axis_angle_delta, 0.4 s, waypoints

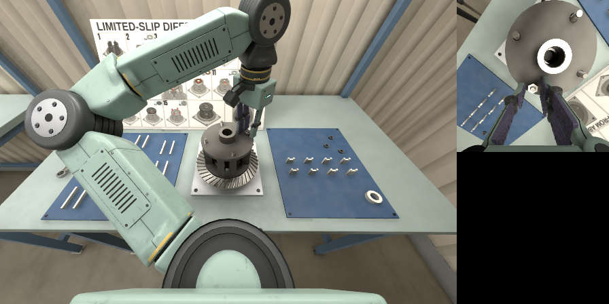R 568 -57 164, 0 0 -100, 72 69 0, 27. Base. Head 0 50. Camera 233 0 459, 64 0 -77, 0 -100 0

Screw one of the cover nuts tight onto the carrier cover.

position: 0.0 0.1 0.0; rotation: 0.00 0.00 1.00 52.1
